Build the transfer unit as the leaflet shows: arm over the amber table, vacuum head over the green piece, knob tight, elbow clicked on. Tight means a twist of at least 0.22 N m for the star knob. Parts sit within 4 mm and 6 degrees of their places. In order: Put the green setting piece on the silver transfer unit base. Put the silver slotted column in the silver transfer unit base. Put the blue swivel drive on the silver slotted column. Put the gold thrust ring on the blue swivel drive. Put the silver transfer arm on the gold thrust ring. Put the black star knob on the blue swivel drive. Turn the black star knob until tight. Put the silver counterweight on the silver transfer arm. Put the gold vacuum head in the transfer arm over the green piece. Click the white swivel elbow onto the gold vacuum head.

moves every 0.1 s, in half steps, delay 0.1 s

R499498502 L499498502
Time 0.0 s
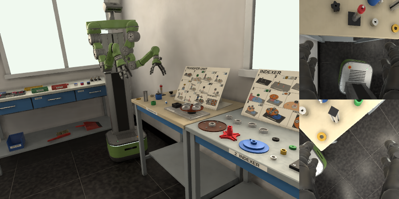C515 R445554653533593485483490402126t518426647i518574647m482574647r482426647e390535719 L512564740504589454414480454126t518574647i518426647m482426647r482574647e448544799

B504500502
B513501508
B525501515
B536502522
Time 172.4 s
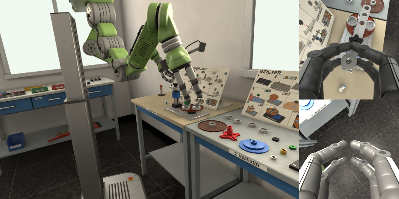C515 R530536396533593486487490401004t518490647i518510647m482510647r482490647e472519459 L534556602549571449427501431000t519509642i518496640m482479646r482521646e432514604

L497514501
L497516501
L497514501
L496516502
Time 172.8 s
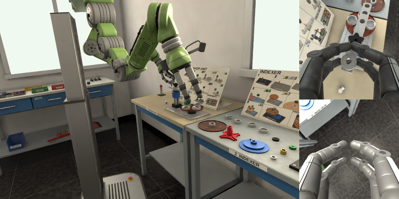C515 R530536396533593486487490401004t518490647i518510647m482510647r482490647e472518459 L534559602549571449427500431000t519509642i518496640m482479646r482521646e432514604

L496518502
L497518501
L497516501
hold
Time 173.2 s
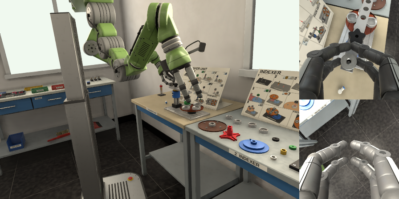C515 R530536396533593486487490401004t518490647i518510647m482510647r482490647e472518459 L534563602549571449427500431000t519509642i518496640m482479646r482521646e432516604

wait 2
L499500502
hold
Lt500501500i500499500m500518493r500482493
Lt500509502i500489503m500507497r500493497
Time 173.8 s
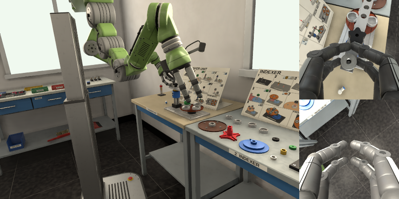C515 R530536396533593486487490401004t518490647i518510647m482510647r482490647e472518459 L534564602549571449427501431000t519509642i518496640m482479646r482521646e432516604

Lt500519504i500477506m500494500r500507500
Lt500520504i500474506m500490501r500511501
Li500482503m500489501r500512501
Lm500493501r500507501
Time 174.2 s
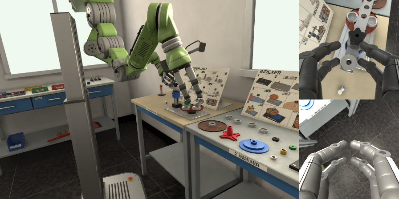C515 R530536396533593486487490401004t518490647i518510647m482510647r482490647e472518459 L534564602549571449427501431043t519530647i518471647m482470647r482530646e432516604

hold
hold
Lm500501500
Lr500499500
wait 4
L496498502
hold
hold
hold
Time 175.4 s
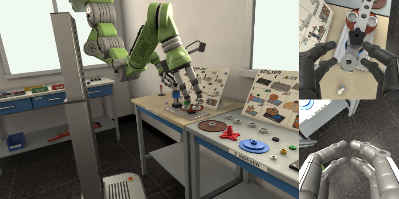C515 R530536396533593486487490401004t518490647i518510647m482510647r482490647e472518459 L534564602549571449427501431047t519531647i518468647m482468647r482532647e432516604

L491500530
L483500560500498500500
L477500589498490499500
L474500602496480495500
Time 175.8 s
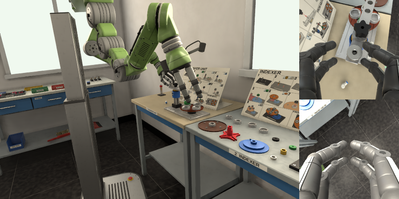C515 R530536396533593486487490401004t518490647i518510647m482510647r482490647e472518459 L532564610549571450428501430047t519531647i518468647m482468647r482532647e433516606

L471500610496474495500
L470500608496472495500
L471500610496472495500
L471500610497472493500
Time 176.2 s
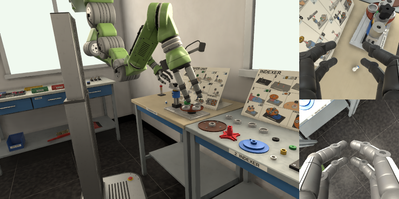C515 R530536396533593486487490401004t518490647i518510647m482510647r482490647e472518459 L527564632560567457441500419047t519531647i518468647m482468647r482532647e431516609

L473500611497472493500
L471500610497472493500
L473500611497470493500
L471500610499470494500
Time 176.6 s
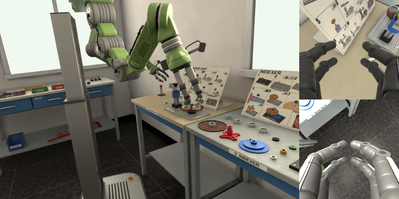C515 R530536396533593486487490401004t518490647i518510647m482510647r482490647e472518459 L522564655571563467458500409047t519531647i518468647m482468647r482532647e431517614

L471500610499472494500
L472500608500472493500
L474502609500472493500
L474504609500470493500
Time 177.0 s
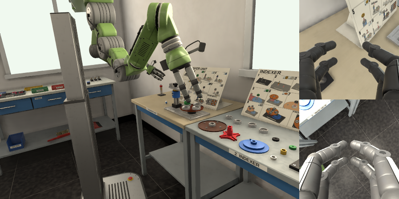C515 R530536396533593486487490401004t518490647i518510647m482510647r482490647e472518459 L518564677579559481477500403047t519531647i518468647m482468647r482532647e432517622

L475512604500472493500
L476522594500474496500
L483532565502480497500
L490536534501488498500
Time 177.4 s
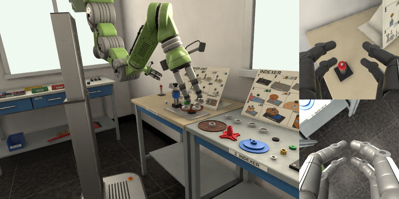C515 R530536396533593486487490401004t518490647i518510647m482510647r482490647e472518459 L514567698583555495494499400047t519531647i518468647m482468647r482532647e432517631

L495526511
hold
hold
hold
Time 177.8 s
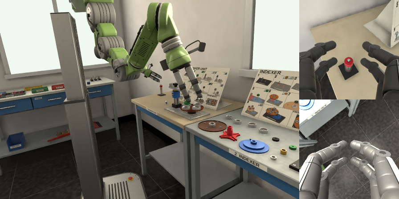C515 R530536396533593486487490401004t518490647i518510647m482510647r482490647e472518459 L513571701584555498497500400047t519531647i518468647m482468647r482532647e433518633

hold
L500500500
hold
hold
hold
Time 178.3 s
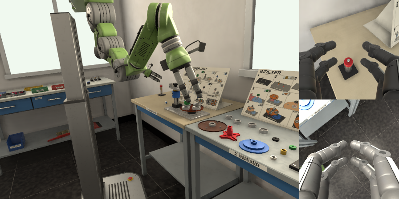C515 R530536396533593486487490401004t518490647i518510647m482510647r482490647e472518459 L513571701584555498497500400047t519531647i518468647m482468647r482532647e433518633

L512518500
L523538500
L523550500
L512550500
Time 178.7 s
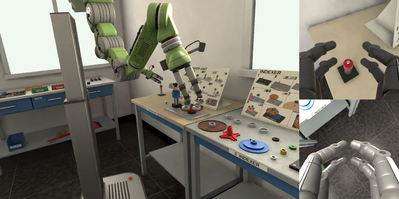C515 R529536396533593486487490401004t518490647i518510647m482510647r482490647e472518459 L516576701584555498497500400047t519531647i518468647m482468647r482532647e434518635

L504540500
L498528499
L497512501501500498500
hold
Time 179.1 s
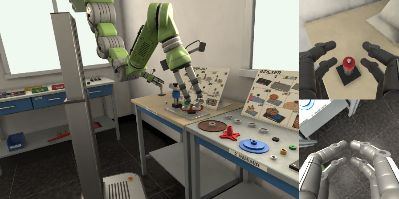C515 R530536396533593486487490401004t518490647i518510647m482510647r482490647e472518459 L518584701584555497497500400047t519531647i518468647m482468647r482532647e436520637

hold
hold
Lt500497500i500503500m500503500r500497500
Lt500491500i500508500m500509500r500491500
Lt500487500i500512500m500513500r500488500
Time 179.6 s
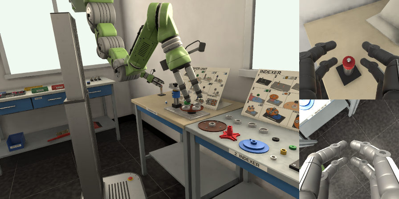C515 R530536396533593486487490401004t518490647i518510647m482510647r482490647e472518459 L518584701584554498497500400041t519528647i518471647m482471647r482529647e436520637

Lt500488500i500512500m500513500r500488500
Lt500494500i500505500m500506500r500494500
Lt500497500i500505500m500504500r500495500
Lt500497499i500504499m500506498r500495498
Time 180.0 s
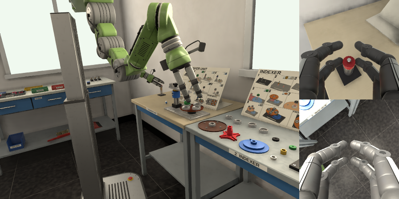C515 R530536396533593486487490401004t518490647i518510647m482510647r482490647e472518459 L518584701584554498497500400020t519517647i518481647m482481647r482520647e436520637

L498496499t500494497i500508497m500511496r500490496
L498490499t499500500i500501500m500504499r500496499
L497476501t500502501i500499501r500496500
L497464501m500504499
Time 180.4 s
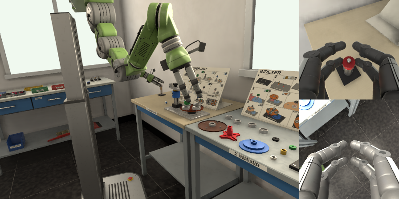C515 R530536396533593486487490401004t518490647i518510647m482510647r482490647e472518459 L518583701584554498497500400012t518514646i518486646m482481647r482519647e436520637

L497446501m500505499r500494499
L500434500
L498430499m500506498r500493498
L498436499m500507498r500493498
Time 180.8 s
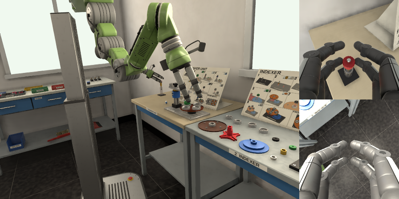C515 R530536396533593486487490401004t518490647i518510647m482510647r482490647e472518459 L518572701584554498498500400015t519516647i518484646m482481648r482519648e435518634

L499448502
L499464502m500508497r500492497
L497480501
Lm500509497r500491497
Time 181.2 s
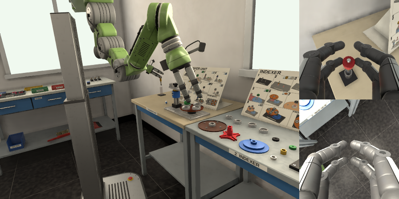C515 R530536396533593486487490401004t518490647i518510647m482510647r482490647e472518459 L518562701584554498497500400015t519516647i518484646m482481647r482518647e434516633

hold
Lm500510497r500491497
L499498497r500490497
L510494476m500511497
L523490448
